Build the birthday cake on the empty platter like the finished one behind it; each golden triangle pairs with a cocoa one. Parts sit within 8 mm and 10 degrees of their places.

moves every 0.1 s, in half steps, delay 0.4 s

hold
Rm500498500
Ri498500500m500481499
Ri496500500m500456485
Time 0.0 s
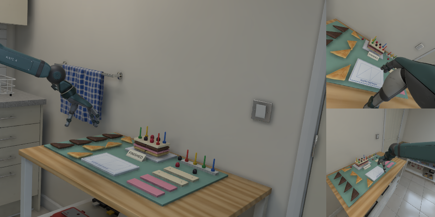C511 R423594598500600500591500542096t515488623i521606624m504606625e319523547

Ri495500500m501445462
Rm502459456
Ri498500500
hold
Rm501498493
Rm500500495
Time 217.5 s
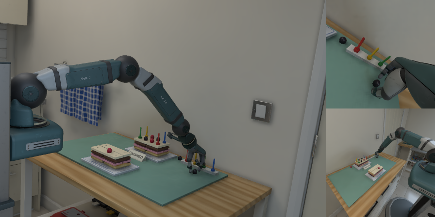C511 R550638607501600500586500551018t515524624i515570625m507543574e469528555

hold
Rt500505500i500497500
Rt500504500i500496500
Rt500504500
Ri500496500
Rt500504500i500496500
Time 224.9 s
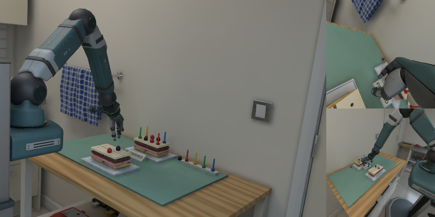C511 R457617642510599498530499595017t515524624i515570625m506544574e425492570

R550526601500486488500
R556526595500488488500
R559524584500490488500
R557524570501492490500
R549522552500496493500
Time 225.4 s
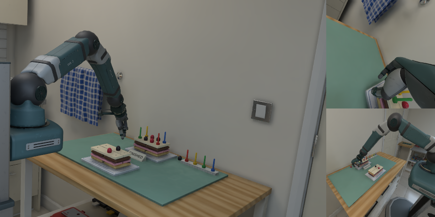C511 R464624674522598498511499599017t515524624i515570625m506544574e428517586

R535518535501498494500
R518510517
hold
hold
hold
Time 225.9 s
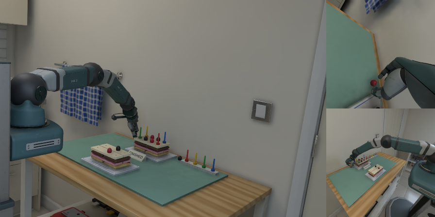C511 R478631693530595498504501600017t515524624i515570625m506544574e432547590

hold
R503512501
R503524501
R502526499
R500520500
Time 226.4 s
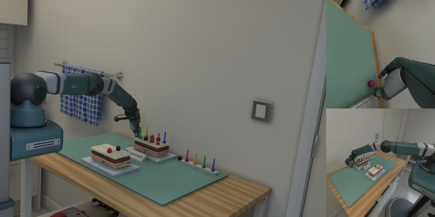C511 R480632695531595499504500600017t515524624i515570625m506544574e432550590

R500516500
R500510500
R500506500
hold
hold
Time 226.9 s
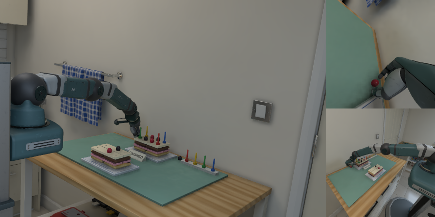C511 R480637695531595499504500600017t515524624i515570625m506544574e432557590

hold
Rt501505500i500495500
hold
Rt500505500i500495500
Rt500504500i500494500
Rt500504500i500495500
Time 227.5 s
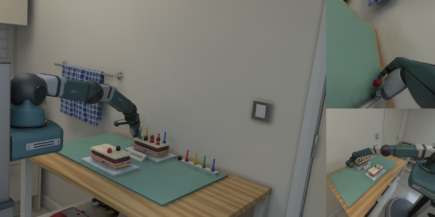C511 R480638695531595499504499600017t515524624i515570625m506544574e432558590

Ri500494500
Rt500501500i500497499
Rt500501499m500500499
Rt500502499m500500498
Rm500500497
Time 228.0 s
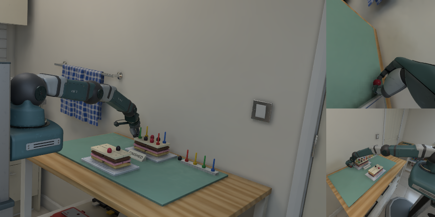C511 R480638695531595499504499600007t515531624i515562626m506544574e432558590

hold
hold
R500488500
R498476497
R481466484500498500500
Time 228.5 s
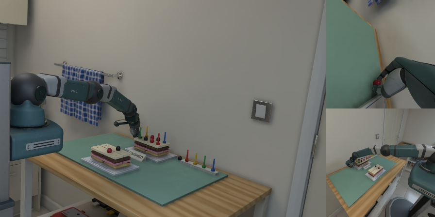C511 R480638695531595499504499600007t515530624i515561625m506544572e432558590

R460462466500496500500
R444464447500496500500
R435470432498494501500
R434474423
R438476418498496501500
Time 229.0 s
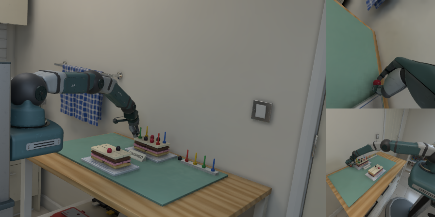C511 R477633693531595500503499600007t515530624i515561625m506544571e432547591

R445476414
R452476410498498501500
R460478407
R467478405
R477478401497502502500
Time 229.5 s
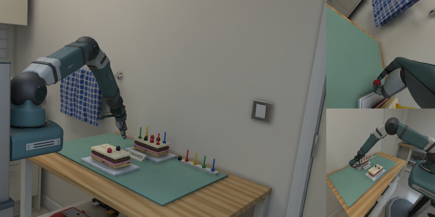C511 R461624673531595502498498600007t515530624i515561625m506544571e426515585

R486480401497504502500
R495482400498506501500
R502484400498508501500
R508486406498510501500
R511488415498510501500
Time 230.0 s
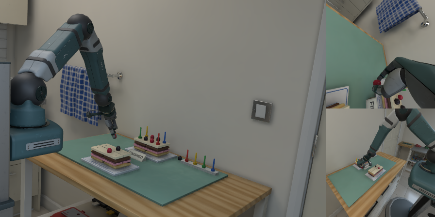C511 R451617645531595501499499600007t515530624i515561625m506544571e421492572

R515494432498510501500
R513500452498508501500
R510502475
hold
hold
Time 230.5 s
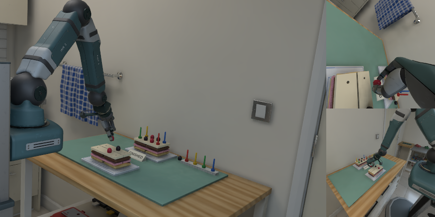C511 R453613622531595499508499600007t515530624i515561625m506544571e422482560

R502500499
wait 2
R500512500
R498524501
R499526503
R500522500
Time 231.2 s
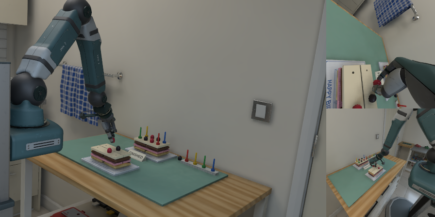C511 R454613618531595497510500600007t515530624i515561625m506544571e422482559

R500516500
R500512500
R500506500
hold
hold
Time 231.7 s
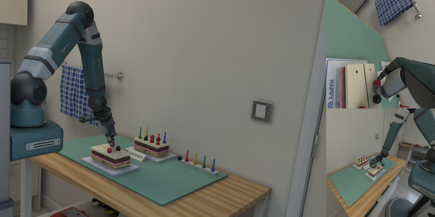C511 R454618618531595497510500600007t515530624i515561625m506544571e424485563

R500500500t500501500i500499500
Rt500501500i500499500
Rt500498500i500502500
Rt500496500i500504500
hold
Rt500499500i500504500m500500501
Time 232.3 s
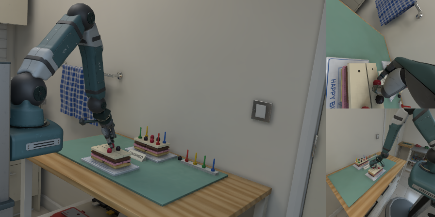C511 R454620618531595497510500600008t515530624i515561626m506544571e425486564

Rm500500502
hold
R500496500m500500502
R500488500
R500482500
R500476500
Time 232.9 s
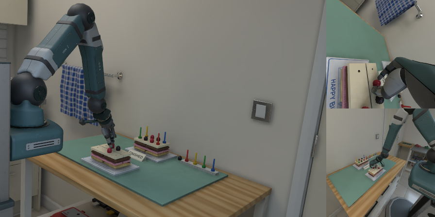C511 R454620618531595497510500600013t515527624i516566625m506544573e425486564

R499476498
R500480500
R500488500
hold
hold
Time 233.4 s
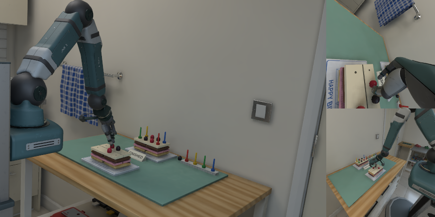C511 R454616619531595497510500600013t515527624i516567625m506544574e423484562

hold
R517492497498504501500t500497500i500503500
R538484493498510501500
R564488489501516502500t500497500
R585498490501522502500i499501500
R605510492499524503500
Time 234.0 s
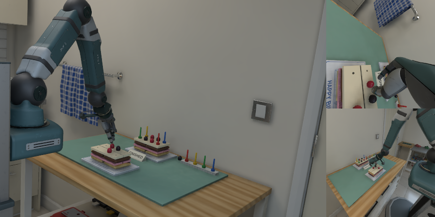C511 R454614618530595497510500600013t515527624i516567625m506544574e422481559

R617514499501524502500
R619520507502524503500
R619522514502522503500
R616524525501518502500
R613526534503516501500
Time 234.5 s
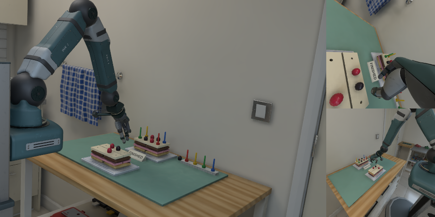C511 R472612617527596493525500597017t515524624i515569625m506544574e430483557

R609530543503512501500
R603530554503510501500
R595530563504508502500
R588532570504506502500
R579532571503504501500
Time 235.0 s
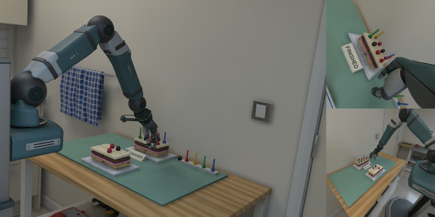C511 R503619622522597489543500590017t515524624i515569625m506544574e445497561

R567530567503502501500
R547524553503502501500
R529520539
R514512522
hold
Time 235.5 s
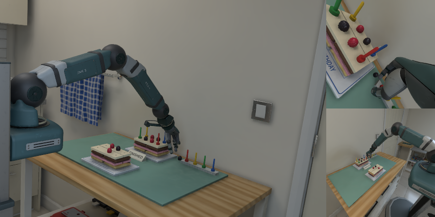C511 R528627639519598489550500587017t515524624i515569625m506544574e456522569

hold
hold
hold
R501512502
R501524502
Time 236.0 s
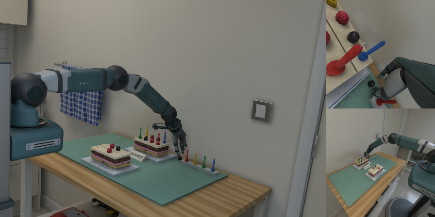C511 R535632648518598490550500586017t515524624i515569625m506544574e458539572

R500526500
R499522498
R500514500
R500510500
R500506500
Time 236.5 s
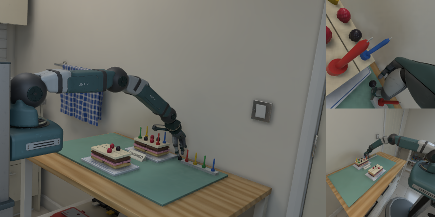C511 R535635648518598490550500586017t515524624i515569625m506544574e458542572

hold
hold
Rt500505500i500495500
hold
Rt500505500i500494500
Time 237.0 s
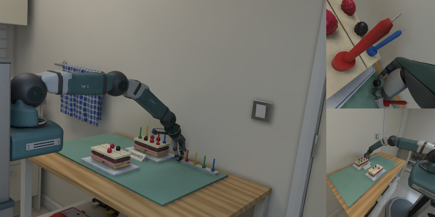C511 R535638648518598490550500586017t515524624i515569625m506544574e459544572

Rt500504500i500494500
Rt500504500i501494500
Rt500504500i501494500
Rt500502499i500497499
Rm500500498
Rm500500497
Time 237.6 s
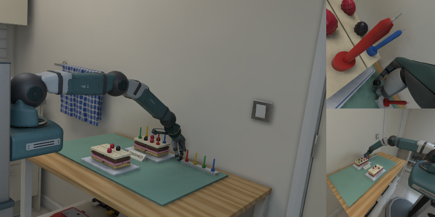C511 R535638648518598490550499586009t515530624i515563626m506544574e459544572

hold
hold
hold
R500486500
R498474497
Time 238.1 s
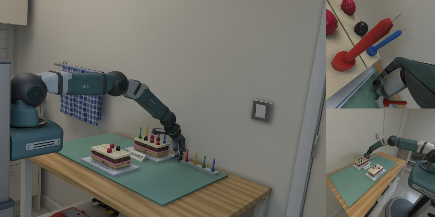C511 R535638648518598490550500586007t515530624i515561625m506544571e459544572

R483464475
R462460450500502500500
R445460430
R434464423
R428470425
R422472426
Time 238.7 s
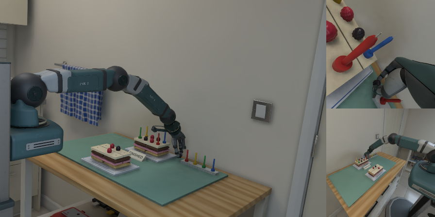C511 R534634646519598490550499586007t515530624i515561625m506544571e458536571

R418472431
R413472438499498503500
R408474446498496501500
R405476453498494501500
R400476460497490502500
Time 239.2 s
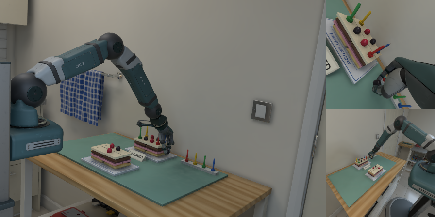C511 R516624627519598490551499586007t515530624i515561625m506544571e451507564

R397478467497488502500
R394480476498486501500
R392482484501484502500
R389484491499482503500
R388488498499480503500
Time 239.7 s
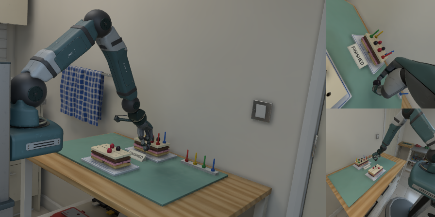C511 R488616611519598491546499589007t515530624i515561625m506544571e437486556

R395492506498478501500
R409500509498480501500
R431510510501484502500
R452514510501490502500
R474510507t501502500m500500499
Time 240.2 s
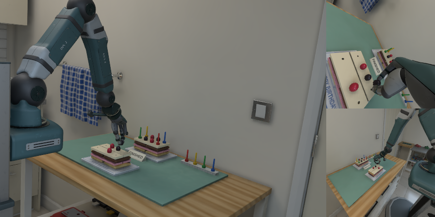C511 R462612607520598494533499595007t515530624i515561625m506544571e426479553

R490504504
hold
R498500501500498500500
hold
hold
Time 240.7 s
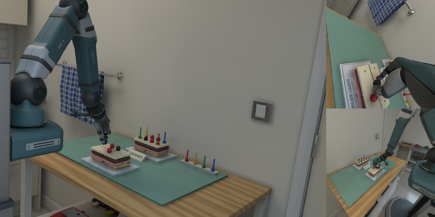C511 R446613609520598496521500598007t515530624i515561625m506544571e420478556

R501512502
R499522503
R499524503
R500522500
R499518498
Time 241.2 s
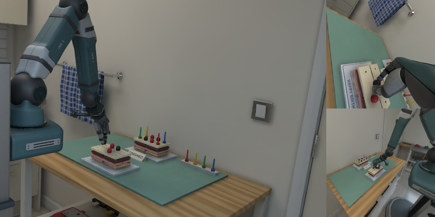C511 R446614609521598496520500598007t516530624i515561625m506544571e420479557

R500512500
R500506500
hold
hold
hold
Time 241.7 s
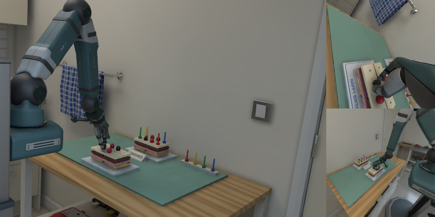C511 R446620609520598496520500598007t516530624i515561625m506544571e422483561

Ri500499500
Rt500499500i500499500
Rt500498500i500502500
Rt500496500i500504500
hold
Rt500499500i500504500m500500501
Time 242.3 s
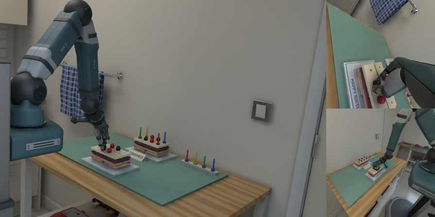C511 R446620609521598496520500598008t516530624i515561626m506544570e422483561

Rm500500502
hold
R500496500m500500502
R500488500
R500482500m500500502
R502476499
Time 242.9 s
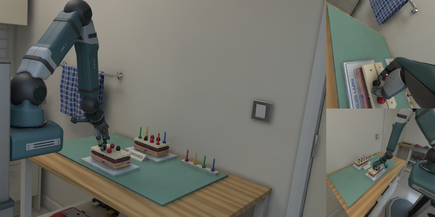C511 R446620609521598496520500598013t515527624i516566626m506544572e422483561

R502476499
R500480500
R500488500
hold
hold
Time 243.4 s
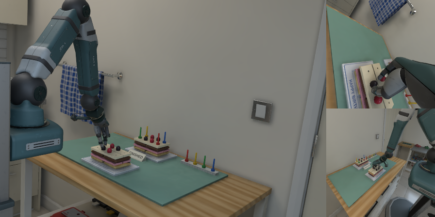C511 R446616609521598496520500598013t515527624i516566626m506544574e420480557

hold
Rt500499500i500502500
Rt499491502i500512502m499500511
Rt499477502i501524502m498514535
Rt500467499i504531499m499536546
Rt501472497i507526497m499557537
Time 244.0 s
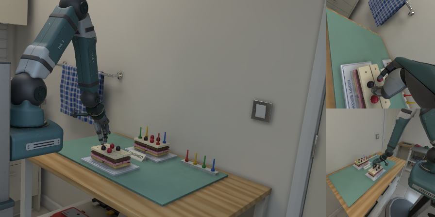C511 R446614609521598496520500598014t515527624i516567626m506544574e420478556

Rt501481497i506516497m502543517
Ri505507498m502526502
Rm501513499
hold
Ri500503499
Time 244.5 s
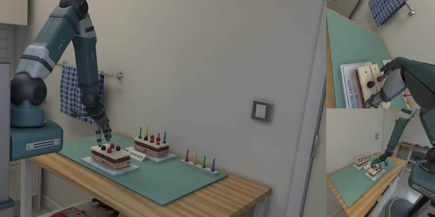C511 R446614609521598496520500598092t515491624i522604625m505593626e420479556

R510496501500502500500t500512501i500491500m500487500
R526490505500506500500t500517501i500490500m500487500
R550490509501512502500t500516501i500490500m500488500
R574492513500518504500t499513500i500491499m500488500
R592494516500522504500t499514500i500490499m500488500
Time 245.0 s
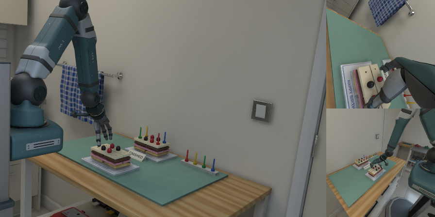C511 R447613609521598496520500598096t516490623i524601626m506603625e420478556

R607494517502524503500t500514500i500489500m500488500
R614496517502524503500t500512500i500488500m500488500
R616498518502524503500t500509500i500488500m500488500
R616500518504524502500t500504500i500492500m500492500
R616500518504522502500t500501500i500499500m500499500
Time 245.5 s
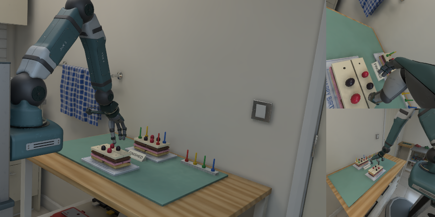C511 R467611614517598493537500593052t515515624i524583625m506582625e427481555

R614502517504520502500t500502500i500496500m500496500
R614504517504520502500t500499500i500499500m501500500
R614504517504518502500t500501500i500498500m500498500
R614506517504518502500t500503500i500498500m500498500
R614508517504516502500t500503500i500499500m500498500
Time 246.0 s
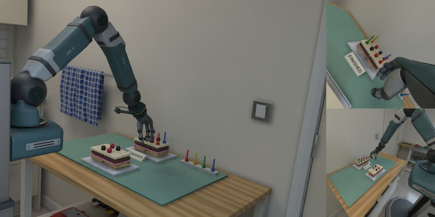C511 R497612619511599493556500583034t515523624i524572625m506571625e441490557

R614510517504516502500i500499500
R612514518504516502500t500502500i500499500m500499500
R612516518504514502500t500501500
R602526517503512501500
R584542514504510500500
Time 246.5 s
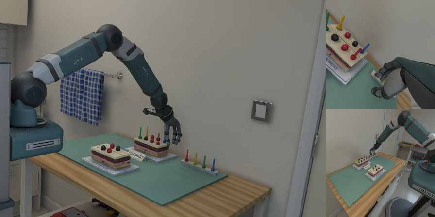C511 R528614625506600494569500572028t515525624i524569625m506568625e454506560

R555548509504508500500
R524544504
R506534501
R500524500
R500516500
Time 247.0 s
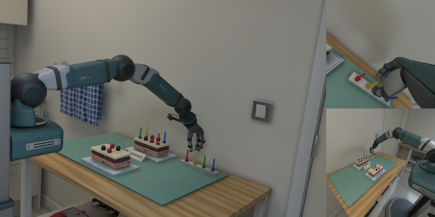C511 R552622629503600496577501564027t515526624i524568625m506568625e465533562

hold
hold
R497500499
hold
R500500500
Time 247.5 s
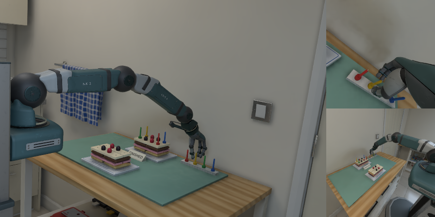C511 R553628629504600496577500564027t515526624i524568625m506568625e466538562

R500508500
R500522500
R500528500
R500526500
R497522499
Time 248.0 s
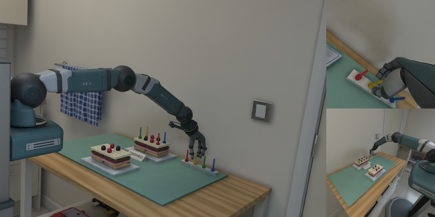C511 R552629629504600496577499564027t515526624i524568625m506568625e466538562

R500514500
R500508500
hold
hold
R500500500
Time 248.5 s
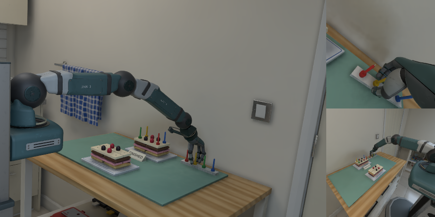C511 R552635629504600496577500564027t515526624i524568625m506568625e466543563

hold
Rt500505500i500495500m500495500
hold
Rt500505500i500495500m500495500
Rt500504500i500495500m500495500
Rt500504500i500495500m500495500
Rt500504500i500495500m500495500
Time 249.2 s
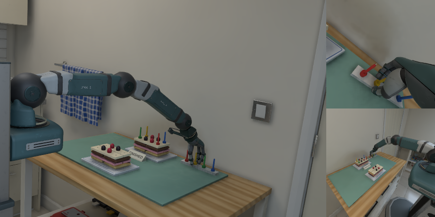C511 R552636629504600496577499564022t515528624i524566625m506565625e466544563

Rt500501500i500499500m500499500
Rt500503499i500498499m500499499
hold
hold
hold
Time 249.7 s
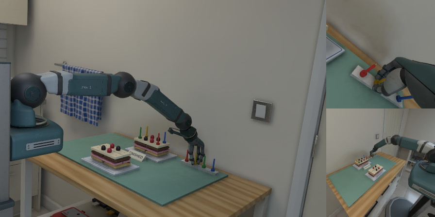C511 R552635629504600496577499564013t515532625i524560626m506560626e466544563

R500486500
R496474498
R471462483
R443458465500498500500
R420460453
R405468448498498501500
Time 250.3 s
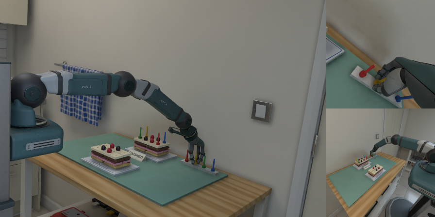C511 R552634629504600496577499564012t515533624i524560625m506560625e466543563

R398472452498496501500
R395474459498494501500
R393474467498494501500
R392476473499492503500
R390476481498490501500
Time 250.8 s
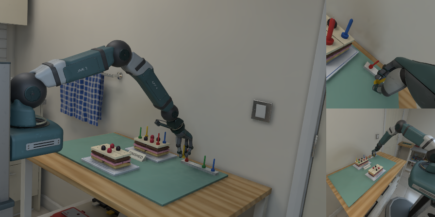C511 R531623617505600497575499566012t515533624i524560625m506560625e458510558

R386476490498488501500
R387478499498486501500
R387480506498484501500
R386482516498480501500
R386482525498478501500
